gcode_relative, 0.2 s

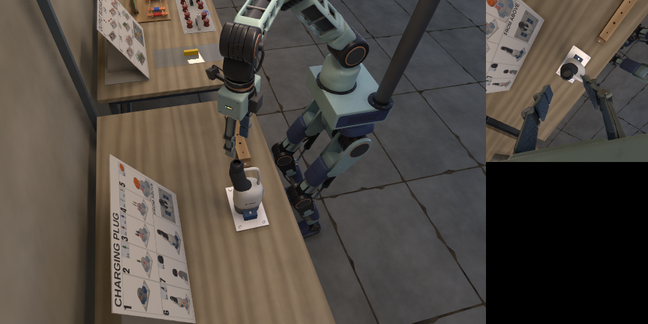R 494 334 352, -1 0 -100, -66 -75 1, 64. Base. Camera 646 880 999, -18 -58 -79, -97 24 4

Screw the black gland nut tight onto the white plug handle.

M2
